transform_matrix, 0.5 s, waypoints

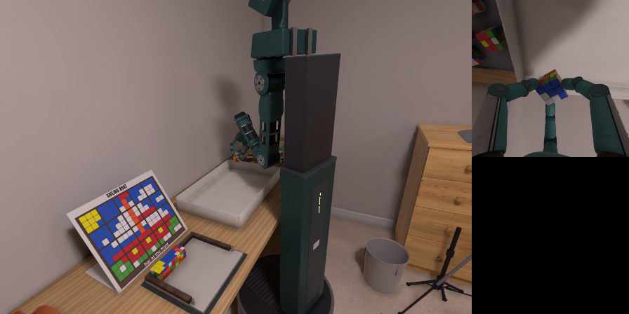R 389 -73 937, 34 16 -93, 1 99 17, 44, tips 0 -31 152, 26 15 152, -27 16 152. Base. Camera -584 768 1443, 71 -60 -38, -66 -75 -7
matrix: -0.942 0.014 0.335 0.389 0.070 0.985 0.155 -0.073 -0.328 0.170 -0.929 0.937; gripper: 0.044; thumb: 0.000 -0.031 0.152; index: 0.026 0.015 0.152; middle: -0.027 0.016 0.152
base: 0.000 0.000 0.000

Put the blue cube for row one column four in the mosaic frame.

matrix: -0.669 0.331 0.666 0.461 0.620 0.742 0.254 0.051 -0.410 0.583 -0.702 0.948; gripper: 0.029; thumb: 0.000 -0.019 0.147; index: 0.012 0.007 0.146; middle: -0.011 0.006 0.145
